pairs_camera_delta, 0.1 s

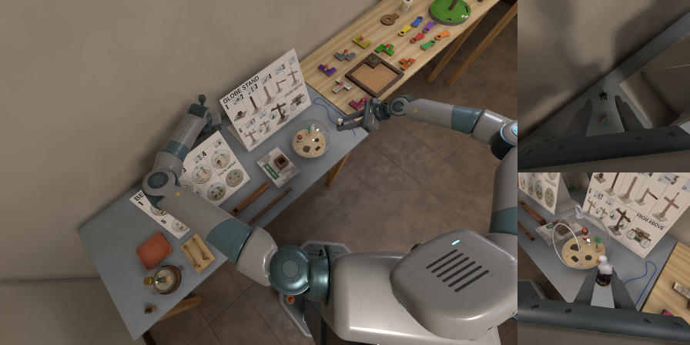R 371 -216 1112, -62 12 78, 24 -91 34, 33. L -220 -211 1190, 3 3 100, 98 -20 -2, 54. Base. Camera 1898, -9 -37 -93

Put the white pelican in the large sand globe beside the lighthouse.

R: position x=-5 y=+39 z=-36 rotation rx=-1.6 ry=+3.5 rz=-1.2 grip=-10 | L: position x=+0 y=+0 z=+0 | base forward=+0 left=+0 turn_left=+0.0
